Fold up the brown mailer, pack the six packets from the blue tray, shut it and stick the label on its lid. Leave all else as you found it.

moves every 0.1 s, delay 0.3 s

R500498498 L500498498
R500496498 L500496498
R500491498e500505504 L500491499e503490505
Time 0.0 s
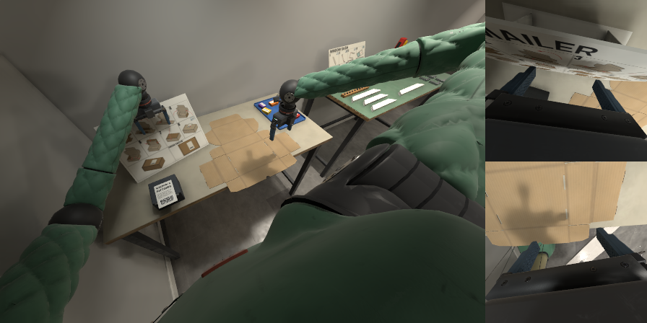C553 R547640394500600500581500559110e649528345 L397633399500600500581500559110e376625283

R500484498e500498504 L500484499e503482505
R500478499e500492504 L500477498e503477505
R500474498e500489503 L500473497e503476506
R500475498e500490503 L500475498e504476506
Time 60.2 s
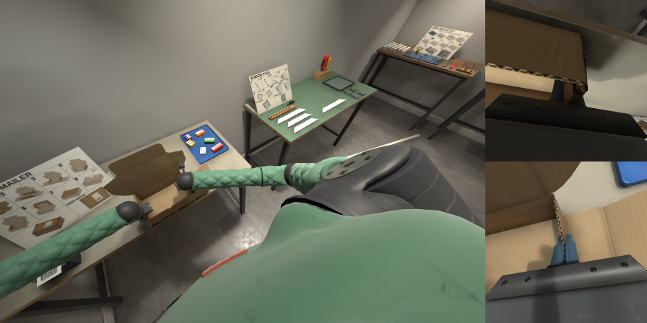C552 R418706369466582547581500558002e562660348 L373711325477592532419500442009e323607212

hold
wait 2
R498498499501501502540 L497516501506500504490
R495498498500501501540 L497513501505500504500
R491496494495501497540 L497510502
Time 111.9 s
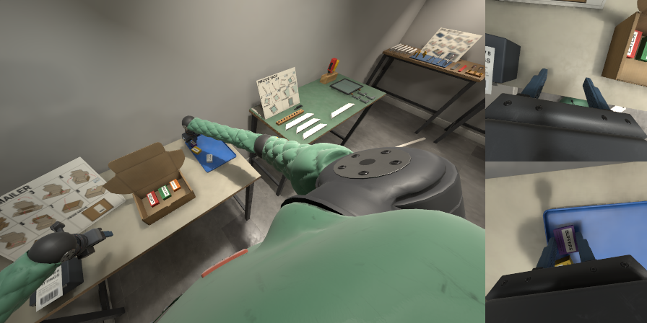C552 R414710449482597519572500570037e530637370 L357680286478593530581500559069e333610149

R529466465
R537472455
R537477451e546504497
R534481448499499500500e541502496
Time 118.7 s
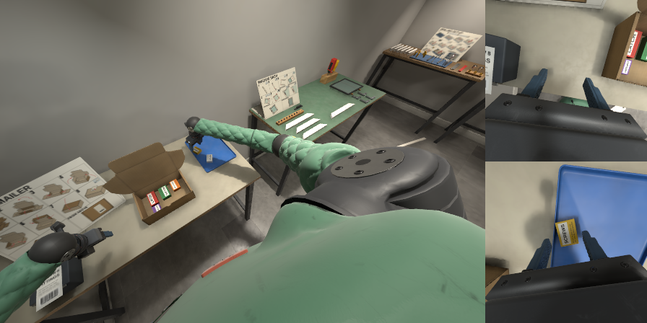C552 R424701432479597514556500583061e551638371 L356680286478593530581500559069e333610149

R502508500
R502501500
hold
hold
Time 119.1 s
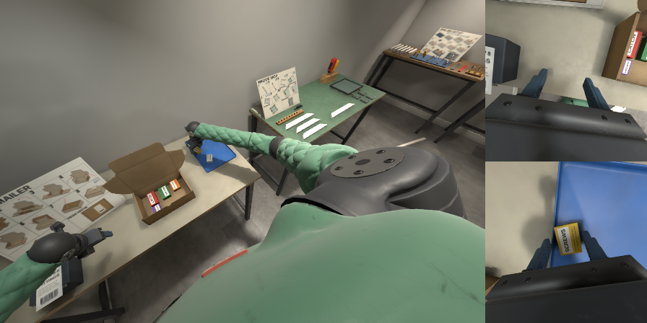C552 R422709432479597514555500583061e548639369 L357680286478593530581500559069e333610149

R501500500500500500472
hold
hold
hold
hold
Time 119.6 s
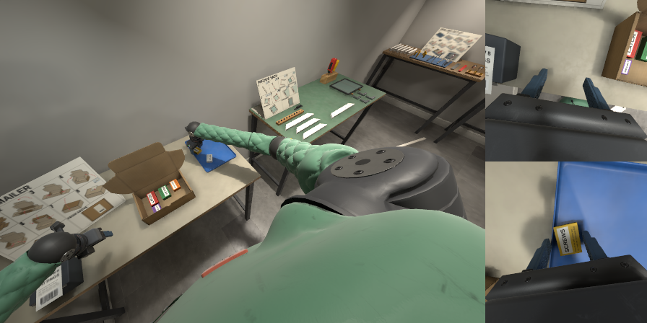C552 R422709433478597514555500583061e547639370 L356680286478593530581500559069e333610150

hold
R502485499
R504471497
R516464484500499500500
R529466469500498500500
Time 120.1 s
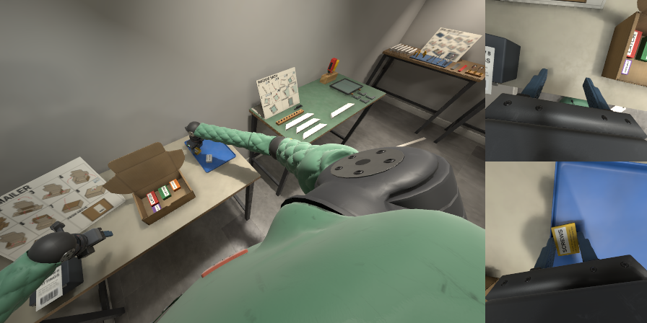C552 R422709433478597514555500583042e547639370 L356680286478593530581500559069e333610150

R537471458
R536477453e540497496
R529480448500501500500e533498495
R519481444499503500500
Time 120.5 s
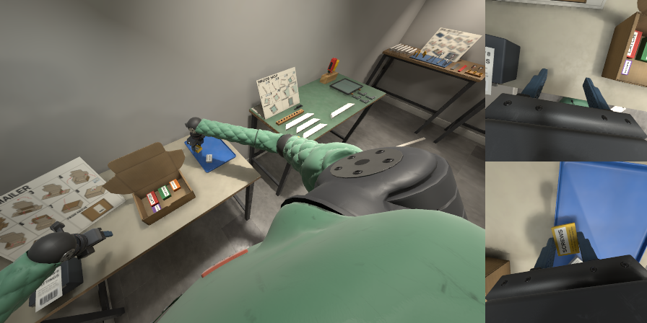C552 R429697425479597515554499584042e559637370 L357680286478593530581500559069e333610149

R505484441499505500500
R492486440499508500500
R480490442500509500500
R472492444500510500500
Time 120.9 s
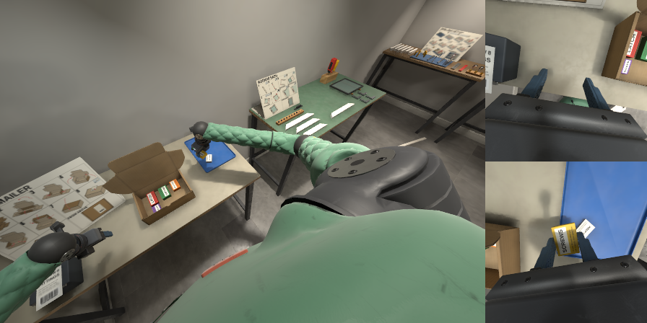C552 R439687404478596515556499583042e575636368 L356680286478593530581500559069e332610150

R467495448500510500500
R465497448500509500500e452522486
R464499448500509500500e450521484
R464499450500509500500e449521481
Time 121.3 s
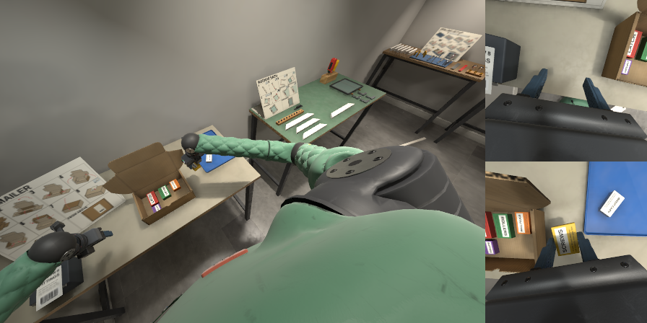C552 R432683379480596518566500575042e568644363 L356680286478593530581500559069e333610150

R464500449500508500500e450520477
R468504451500506501500e455518476
R474520458500505501500e466517476
R481536470500503500500
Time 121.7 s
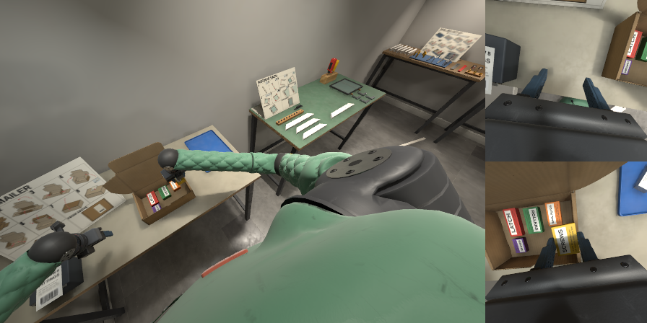C552 R416683357483597520576499565042e548654356 L356680286478593530581500559069e333610150

R489544485
R497546497
R500537504
R499525505500500501500
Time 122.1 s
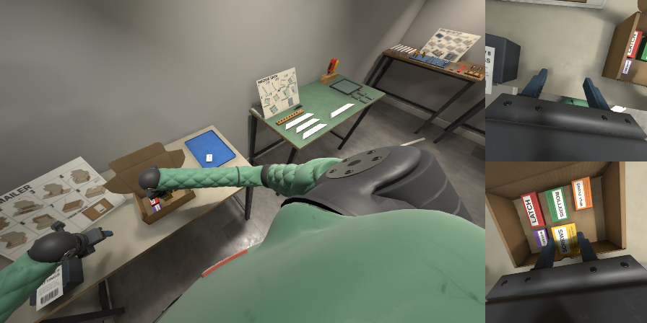C552 R404692340485597521581499559042e535662346 L357680287478593530581500559069e333611151

R499513503
R501503501
hold
hold
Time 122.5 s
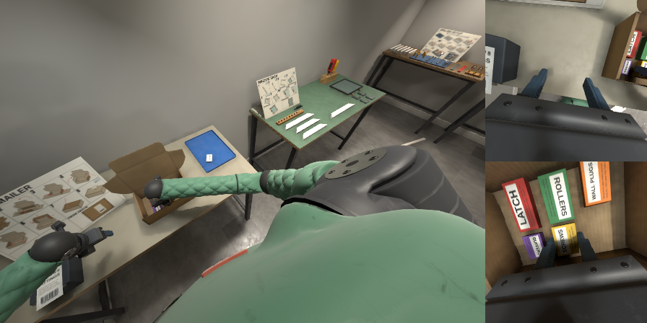C552 R401709340485597521581500559042e535665341 L357680287478593530581500559069e333611151

R502500500500500500514
R502500500500500500513
hold
hold
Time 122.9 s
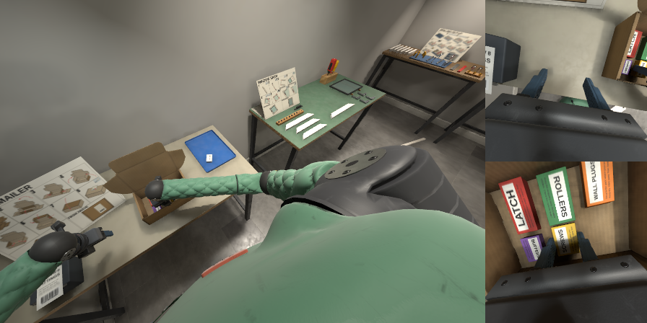C552 R401710341485597521581500559041e535666341 L357680287478593530581500559069e333611151

R501498500
R501495500
R501489500e494496505
R503468498e493493509
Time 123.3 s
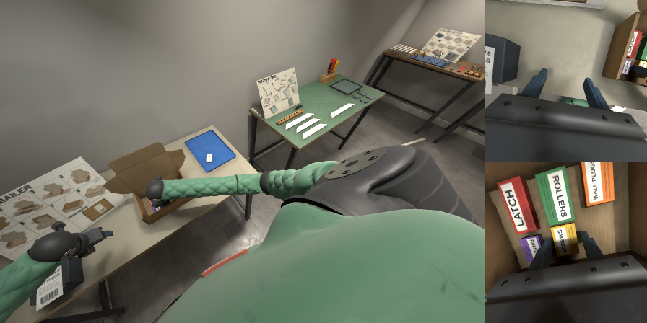C552 R401710340485597521581500559055e535666341 L357680287478593530581500559069e333611151

R506447498500501500500e492490512
R512443506500502500500e497489515
R520451517500503500500e505488516
R530474531500504500500e521490516
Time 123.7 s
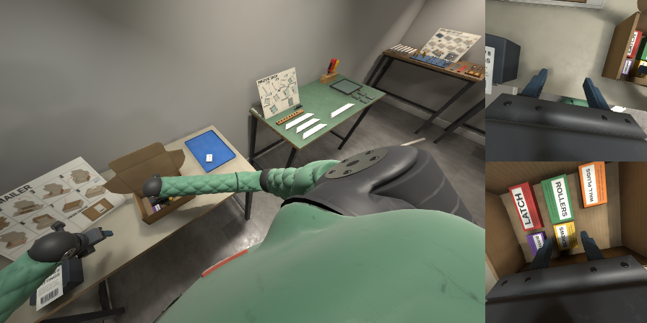C552 R402701340485597521581500559054e535664343 L357680287478593530581500559069e333611151

R539492545500506500500e535489516
R544505548499506500500
R545506549500506500500
R544509547500506499500
